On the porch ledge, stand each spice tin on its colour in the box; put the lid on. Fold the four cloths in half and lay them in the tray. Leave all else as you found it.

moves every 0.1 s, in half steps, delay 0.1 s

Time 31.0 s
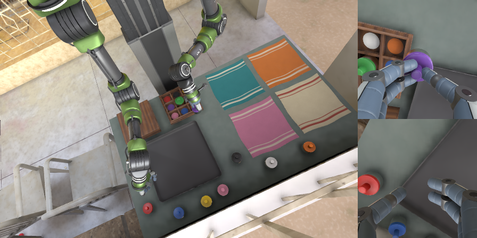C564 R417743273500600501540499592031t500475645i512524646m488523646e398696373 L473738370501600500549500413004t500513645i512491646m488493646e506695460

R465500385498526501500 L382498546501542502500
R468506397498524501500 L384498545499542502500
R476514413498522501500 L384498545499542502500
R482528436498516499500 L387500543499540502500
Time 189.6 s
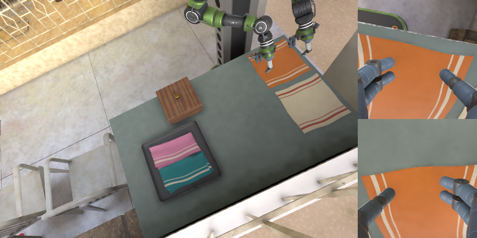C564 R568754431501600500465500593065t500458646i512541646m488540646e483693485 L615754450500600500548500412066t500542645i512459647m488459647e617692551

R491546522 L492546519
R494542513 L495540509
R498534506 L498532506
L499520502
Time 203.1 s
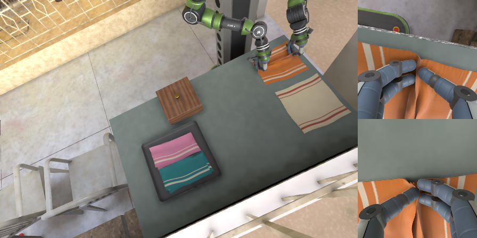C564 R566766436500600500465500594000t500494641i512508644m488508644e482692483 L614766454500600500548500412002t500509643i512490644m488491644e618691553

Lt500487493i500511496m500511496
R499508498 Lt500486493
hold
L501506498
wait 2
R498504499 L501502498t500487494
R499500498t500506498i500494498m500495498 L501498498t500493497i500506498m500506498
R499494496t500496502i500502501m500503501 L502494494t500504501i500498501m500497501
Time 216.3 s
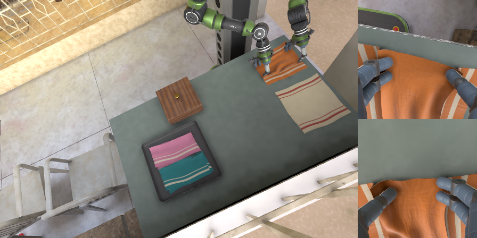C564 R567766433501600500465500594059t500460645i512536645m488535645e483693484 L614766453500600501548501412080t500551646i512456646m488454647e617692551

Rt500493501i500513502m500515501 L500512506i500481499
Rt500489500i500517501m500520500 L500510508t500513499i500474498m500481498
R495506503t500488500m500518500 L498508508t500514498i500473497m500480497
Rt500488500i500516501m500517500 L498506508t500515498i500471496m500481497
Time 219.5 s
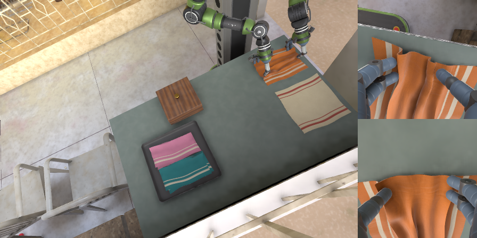C564 R567762433500600500465500594080t500453646i512551647m488550647e482693484 L614761453500600500548500412056t500536645i512462646m488465646e618691553

R517444463t500497500i500498500m500498500 L517444463i500501500
R525458443t500505500i500496500m500496500 L525456443
R536474421t500512498i500490499m500490499 L536474421
R540488408t500503500i500495500m500495500 L542486408
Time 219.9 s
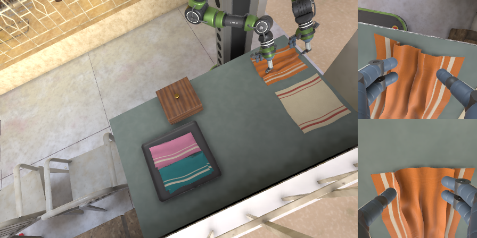C564 R569753429500600500465500594067t500459645i512543647m488543647e486694484 L616752449500600499548499412056t500537645i512463647m488464646e616692550

R544496401i500496500m500496500 L545494399
R546498397 L546498395
R546498397 L546498395
R546498397 L546498397500500500500
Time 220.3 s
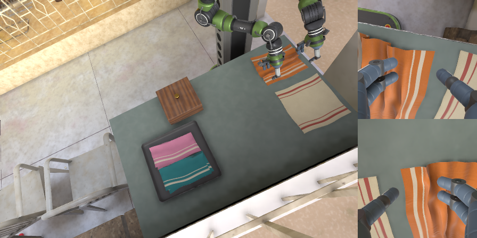C564 R575751414499600501465499594056t500463645i512537647m488537647e499697480 L623751434500600500548500412056t500537645i512463647m488464646e612696536

R546498397 L547498397
R546498397 L547498397
R543498398498500499500 L547496397
R545498399 L546496397500500500500
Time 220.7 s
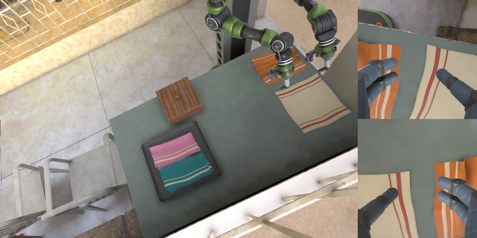C564 R583751398499600501465499594057t500463645i512537647m488537647e512698471 L630751417500600500548500412056t500537645i512463647m488464646e612698518

R545498399 L546496397
R545498399 L546498397
R542502402 L544502401
R538510409 L542508408
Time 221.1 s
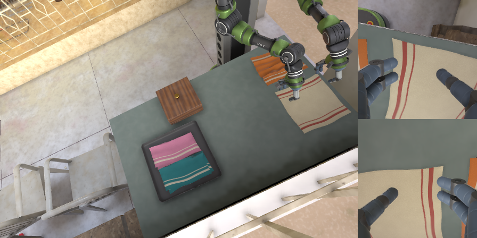C564 R590751381499600501465499594057t500463645i512537647m488537647e524697459 L638751400500600501548501412056t500537645i512463647m488464646e615697501

R533522426 L533520424
R524536447 L525534445
R514546469 L514546467
R507550485 L509550484
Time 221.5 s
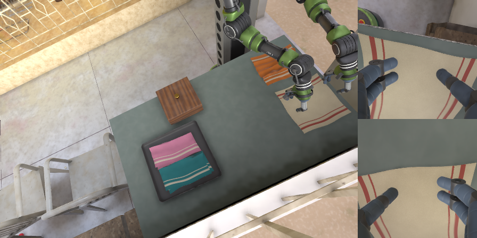C564 R596754368499600501465499594057t500463645i512537647m488537647e532693449 L644754387500600501548501412056t500537645i512463647m488464646e618693487

R502544494 L502546494
R500536500 L500538500
R498524499
hold
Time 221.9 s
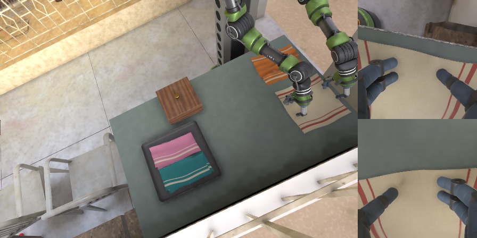C564 R597762366499600500465500594057t500463645i512537647m488537647e534692446 L645761385500600501548501412056t500537645i512463647m488464646e619692484

L499502502
R499500502
hold
hold
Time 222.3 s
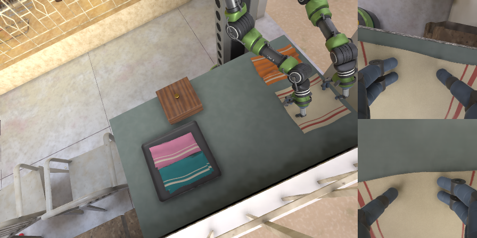C564 R597764366500600500465500594057t500463645i512537647m488537647e534692446 L645763385500600500548500412056t500537645i512463647m488464646e619692484

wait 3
R497498503
hold
hold
R499498502
hold
hold
R499502502 L499504502
R499512502 L499516504
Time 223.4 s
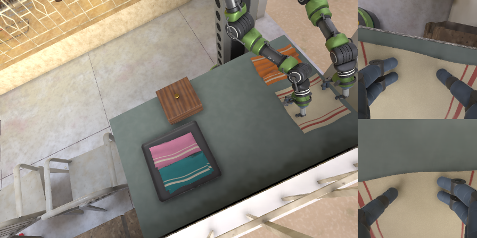C564 R597763366500600500465500594057t500463645i512537647m488537647e534692446 L645763385500600500548500412056t500537645i512463647m488464646e619692484

R499516502 L497522503
R499518502 L497522503
R500514500 L497516503
R498514501 L499514502
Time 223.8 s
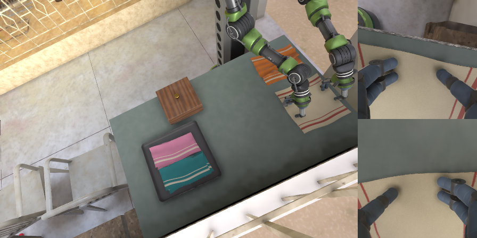C564 R597765366500600500465500594058t500463645i512537646m488537647e534692446 L645765385500600500548501412056t500537645i512463646m488464646e619692483

R498510501m500499500 Lt500501501
L499510502m500499501
R499508502i500499501
L499508504i500501501m500499501
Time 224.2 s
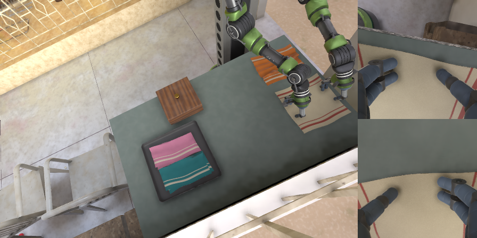C564 R597765366500600500465499594057t500462645i512537646m488537646e535692445 L645765385500600500548500412056t500536645i512463646m488464646e619691483

Rt500504499i500497500m500497500 Lt500497500i500502500m500503500
R498506501t500513498i500491499m500490499 Lt500488498i500509499m500509499
Rt500520495i500484497m500484497 Lt500480495i500516498m500516497
Rt500520495i500481497m500481497 Lt500478494i500518497m500518497
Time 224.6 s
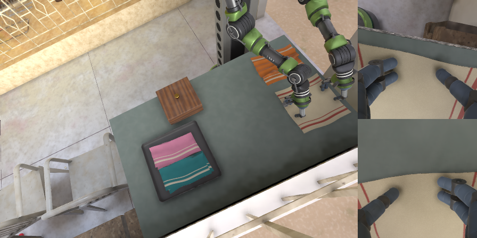C564 R597766366499600501465499594053t500467645i512536646m488536646e535692445 L645765385500600500548500412054t500535645i512463646m488464647e619692483

Rt500516496i500482497m500482497 Lt500483495i500518497m500518497
R500504500t500506499i500490499m500490499 Lt500494499i500516498m500508499
R500504500t500500502i500496501m500496501 Lt500501503i500510500m500502501
R500506500t500496504 Lt500504504i500507501
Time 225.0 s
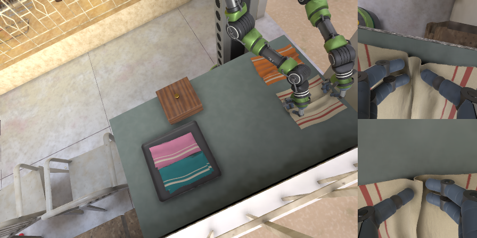C564 R596766366500600500465499594014t500487640i512519643m488518643e535692446 L644766385499600501548501412018t500513640i512474644m488483643e619692483

Rt500496503i500500502m500501502 Lt500504503i500504501m500498502
Rt500497502 Lt500503502
R500506500t500497501i500501501m500502501 Lt500503501i500503500m500498501
Rt500493501i500504501m500505501 Lt500507502i500500501m500495501
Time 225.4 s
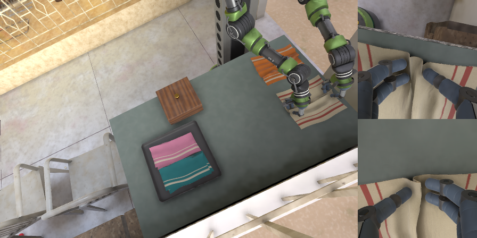C564 R597766366500600500465500594019t500483644i512520645m488519645e535692445 L644766385500600501548501412021t500517643i512476645m488481645e619692483

Rt500489502i500507502m500508502 Lt500511502i500497501m500491501
Rt500489502i500508502m500509502 Lt500512502i500496501m500491501
Rt500489502i500509502m500510502 Lt500512502i500495501m500491501
Rt500490501i500509502m500510502 Lt500512501m500492501
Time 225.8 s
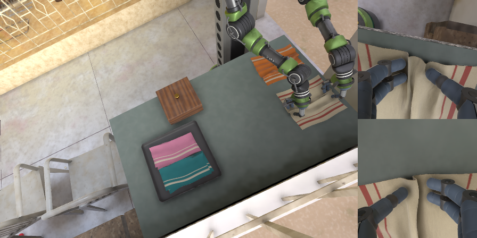C564 R597766365500600500465500594028t500477645i512522645m488521645e535692445 L644766385500600501548501412030t500522644i512474646m488476646e619692483

Rt500491501i500510502m500511502 Lt500511501i500495501m500493501
Rt500492501i500510502m500510502 Lt500510501m500493501
Rt500503500i500501501m500501501 Lt500498500i500500501m500501500
Rt500512497i500494499m500494499 Lt500488498i500507499m500508499
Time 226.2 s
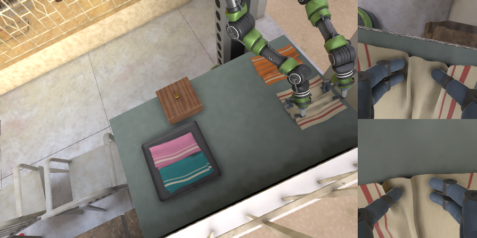C564 R597766365500600500465500594039t500469645i512525646m488525646e535692445 L645766385500600500548500412040t500530645i512473646m488472646e619692483

Rt500520494i500488497m500488497 Lt500480495i500513497m500514497
R496508505t500521493i500485496m500485496 Lt500478493i500516496m500516496
Rt500515495i500486497m500486497 Lt500484494i500516496m500515496
Rt500506499i500491499m500491499 L502506499t500494499i500511498m500508499
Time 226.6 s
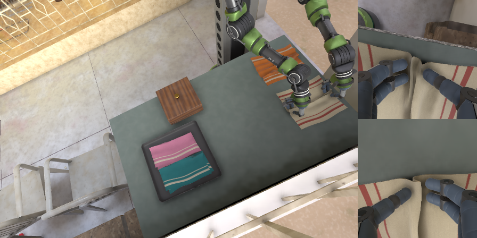C564 R597766366500600500465500594015t500486641i512518644m488517644e535692446 L644766386500600501548501412015t500513641i512479644m488483644e619692483

Rt500501501i500494500 Lt500500502i500505500m500503500
R498504501t500497503i500498501m500499501 L499504502t500504504i500502502m500499502
R498506501t500496504i500499502m500501502 L499506502t500505504i500500502m500498502
Rt500495503i500501502m500503502 Lt500505503
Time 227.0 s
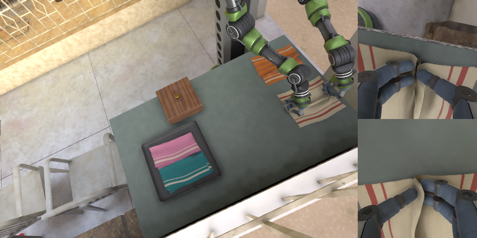C564 R597766366500600500465500594002t500491640i512512643m488510643e535692446 L644766385500600500548501412004t500508641i512487643m488489643e619692483

R498508499t500496502 Li500499502m500497502
Rt500496502m500503502 Lt500504502
Ri500502502m500504502 Lt500504502i500499502m500497502
Rt500495502i500503502m500505502 Lt500506502i500497501m500496501
R498508501t500495503i500504503m500506503 Lt500506503i500498502m500496502
Rt500494503i500504503m500507503 L499508502t500507503i500497502m500495502
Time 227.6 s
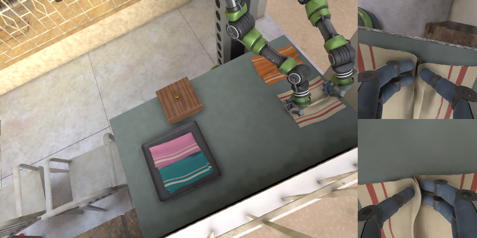C564 R597766366500600500465500594007t500487643i512512644m488511644e535692445 L645766385500600500548500412008t500512643i512486645m488488645e619692483

Rt500498501i500502501m500502501 Lt500505502i500496502m500497502
Rt500508497i500495499m500495499 Lt500496499i500503499m500503499
R497508503t500515493i500489496m500489496 Lt500489495i500509497m500510497
Rt500517492i500487495m500487495 L499508504t500484492i500513495m500514495
Rm500488495 L499506502i500513496m500513495
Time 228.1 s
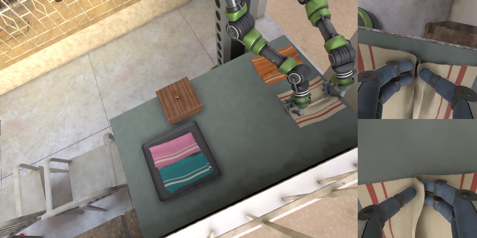C564 R597766366500600500465500594000t500493642i512511644m488509644e535692446 L645766385500600500548500412005t500509643i512486645m488488645e619692483

Ri500489496
Li500511496
Rm500489496
L500506500
R499508498
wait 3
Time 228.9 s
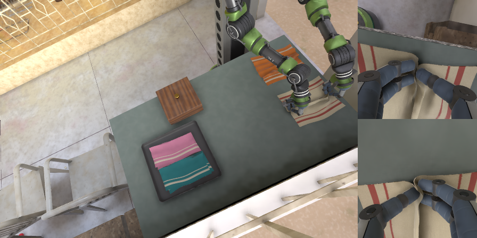C564 R597766366500600500465500594000t500495641i512510644m488508644e535692445 L644766385500600500548501412000t500507641i512489644m488490644e619692483

R499498498 L502498501
R498486499 L502486501
R498468499t500510495i500489496 L502468501
R498448501m500489495 L499446502m500512495
R499430504 L497430503t500488494
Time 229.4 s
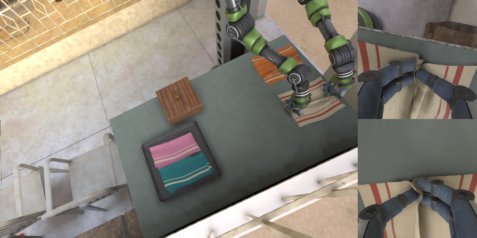C564 R597765366500600500465499594000t500495641i512508644m488507644e534692446 L645765385500600501548501412000t500507641i512490644m488490645e619692483

R498422506t500511495i500490496 L496422505
R499418504 L499420504
R499420502m500489495 L499418502
R500420500 L500418500
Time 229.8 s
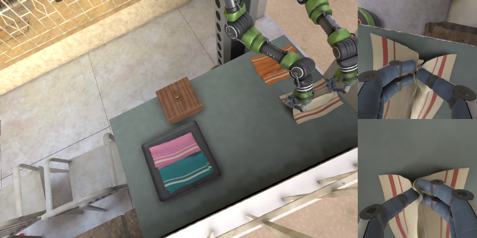C564 R597753366500600500465500594000t500495641i512508644m488507644e533693447 L644753385500600500548500412000t500507641i512490644m488490645e619693485

R500420500m500488495 L500418500
R499418502 L499418502
R497418503 L499418502
R497420503 L499422502
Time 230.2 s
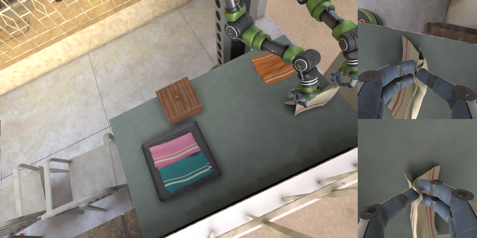C564 R597741366500600500465500594000t500495641i512508644m488507645e533693447 L645741385500600500548500412000t500507641i512490644m488490645e619693485

R498428501 L499428502
R499440502 L499442502
R499456502 L499456502
R499472502 L499472502
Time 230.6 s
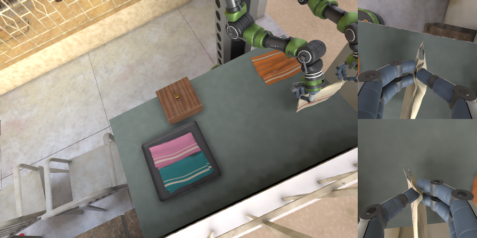C564 R596729366500600500465500594000t500495641i512507644m488507645e534692446 L645729385500600500548500412000t500507641i512490644m488490645e619692483

hold
hold
hold
hold
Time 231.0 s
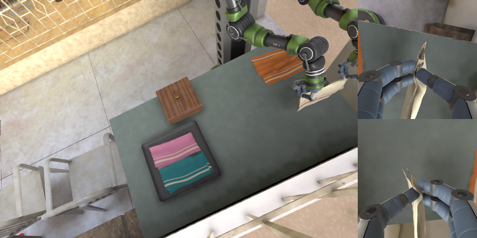C564 R597726366500600500465500594000t500495641i512507644m488507645e535692445 L645726385500600500548500412000t500507641i512490644m488490645e619692483

hold
hold
hold
B500497500
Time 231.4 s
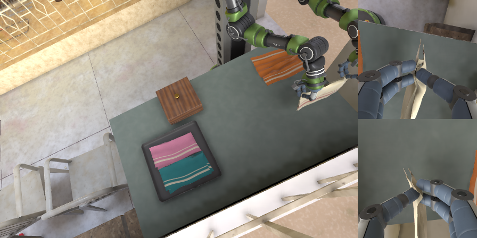C564 R597726366500600500465500594000t500495641i512507644m488507645e535692445 L645726385500600500548500412000t500507641i512490644m488490645e619692483

B500492500
B501485500
B502479500
L492498498501502498500 B502472500
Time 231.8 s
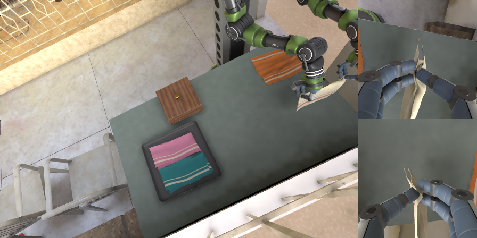C564 R595726365499600500465500594000t500495641i512507644m488507645e532692444 L643726384499600500548500412000t500507641i512490644m488490645e617692481

B502466500
B503461499
B503456499
B504451499
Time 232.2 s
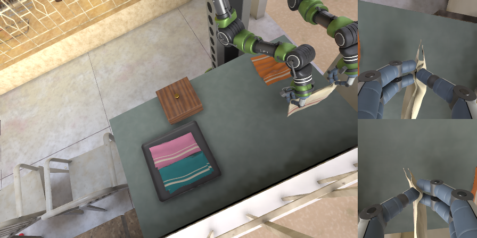C564 R582726358500600500465500594000t500495641i512507644m488507645e521692438 L630726377500600501547500412000t500507641i512490644m488490645e605692475

B504447500
B504443500
B504438500
B505434499
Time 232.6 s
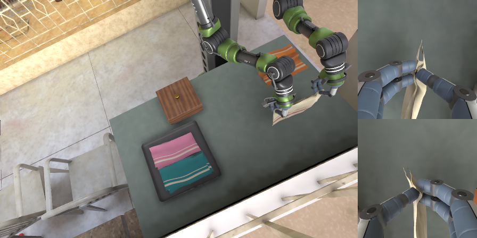C564 R563726348499600500465500594000t500495641i512507644m488507645e502692427 L611726367500600501547500412000t500507641i512490644m488490645e586692464

B505431499
B505429499
B505427500
B506426499
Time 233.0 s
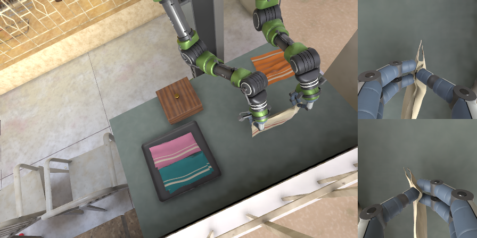C564 R538726334500600500466500594000t500495641i512507644m488507645e477692414 L586726353500600501547500412000t500507641i512490644m488490645e561692451

B506425499
B505425499
B505425500
B505425499
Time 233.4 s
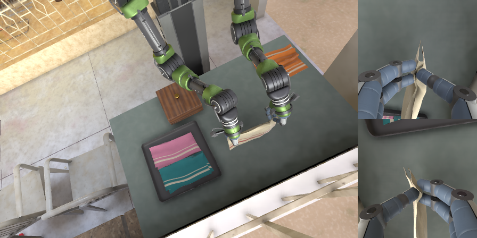C564 R510726320500600500466500594000t500495641i512507644m488507645e449692399 L559726338500600501546500411000t500507641i512490644m488490645e534692436

B506426499
B505428499
B505430500
B505432500
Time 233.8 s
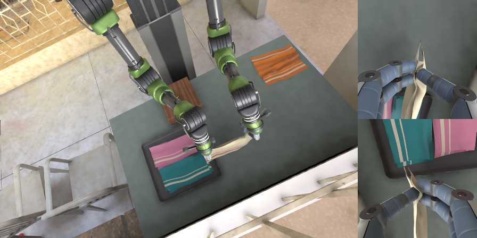C564 R483726305500600500466500594000t500495641i512507644m488507645e422692385 L531726324500600501546500411000t500507641i512490644m488490645e507692421

B505436500
B504440499
B504444499
B504448499
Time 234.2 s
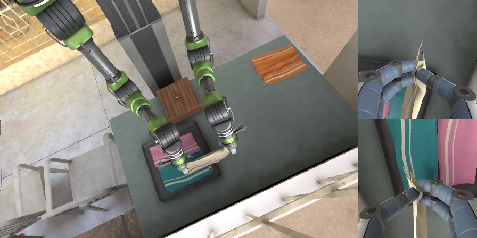C564 R459726292500600500466500594000t500495641i512507644m488507645e398692372 L507726311500600501546500411000t500507641i512490644m488490645e483692409

B503453500
B503458500
B503463500
B502469499
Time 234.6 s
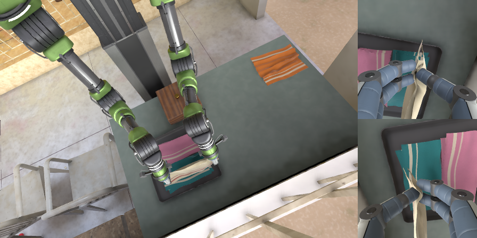C564 R441726283500600500466500594000t500495641i512507644m488507645e381692363 L489726301500600501546500411000t500507641i512490644m488490645e465692399

L503500503 B501475499
B501482500
B501488500
B501494500
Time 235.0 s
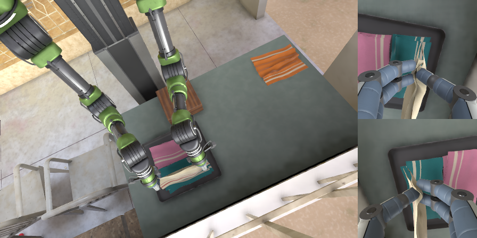C564 R431726278500600500466500594000t500495641i512507644m488507645e371692358 L479726296500600501546500411000t500507641i512490644m488490645e456692394

hold
hold
hold
hold
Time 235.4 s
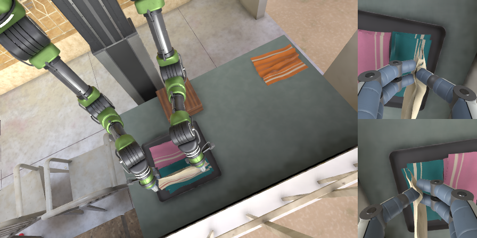C564 R430726277500600500466500594000t500495641i512507644m488507645e370692357 L478726295500600501546500411000t500507641i512490644m488490645e454692393

hold
hold
hold
hold
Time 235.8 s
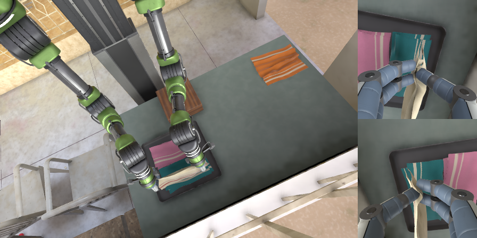C564 R430726277500600500466500594000t500495641i512507644m488507645e370692357 L478726295500600501546500411000t500507641i512490644m488490645e454692393

hold
hold
hold
R501498498498500499500 L500498500498500499500
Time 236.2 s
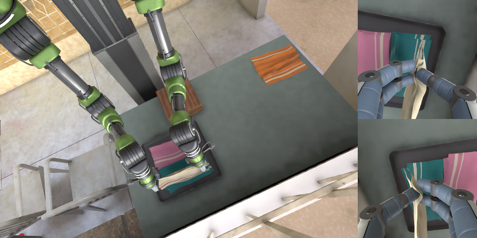C564 R430726277500600500466500594000t500495641i512507644m488507645e370692357 L478726295500600501546500411000t500507641i512490644m488490645e454692393

R502500494 L501500496
R505502491494500498500 L504502493494500498500
R508504488493500496500 L508504488493500496500
R510506482491498495500 L509506484491498495500
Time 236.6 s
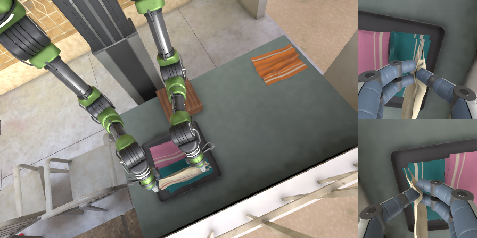C564 R431726276500600499466501594000t500495641i512507644m488507645e370692357 L479726295500600500546499411000t500507641i512490644m488490645e454692393

R513508479489498495500 L512506481489498495500
R514508473487498494500 L513508477487498494500
R516510469485500493500 L514510473485498493500
R519512466483500493500 L517512472483498493500
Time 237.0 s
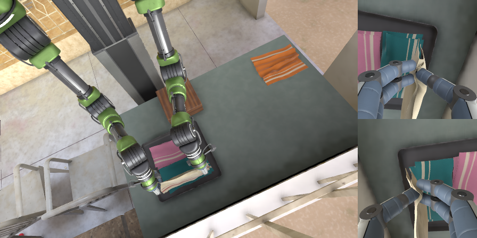C564 R433727273503600494466507594000t500495641i512507644m488507645e370692357 L481727291503600494547493412000t500507641i512490644m488490645e454692393

R519512464484498491500 L517512470481498492500
R517516472484498491500 L516514475481498492500
R510518480484498491500 L509518484483500493500i500510496
R503524497483500493500 L502524499485500493500
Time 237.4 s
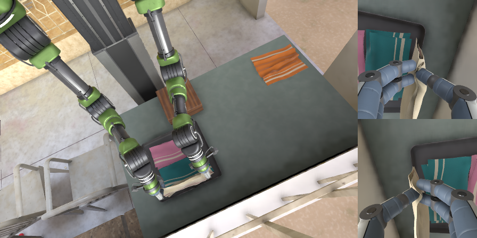C564 R436730267507599486465516592000t500495641i512507644m488507645e370691356 L483730286507599485547484413000t500507641i512490644m488490645e455692394

R497530511485500493500 L497528511487500494500
R491534524487500494500 L491534524487500494500
R487534530489500495500 L487534530487500494500
R486536533489500495500 L486536533489500495500
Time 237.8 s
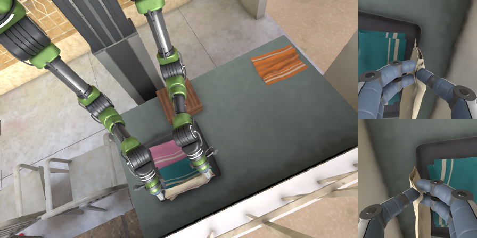C564 R436734267510597478466525591000t500495641i512507644m488507645e367693360 L484734287510597478547476415000t500507642i512490644m488490645e453694399

R486536533489500495500 L486536533489500495500
R486536533491500495500 L486536533491500495500t500488494
R485536535493500496500 L485536535492500498500
R485536537494500498500 L485534535492500498500
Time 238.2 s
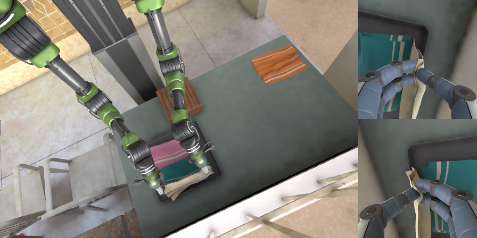C564 R434740271513595472467531589000t500495641i512507644m488507645e362696366 L482740291513595472546470416000t500507642i512490644m488490645e451696407

R485534537494500498500 L485534537i500510496
R485532535494500498500 L485534537495500496500
R483534537494500498500 L485534537495500496500
R483534535495500496500 L485534535495500496500
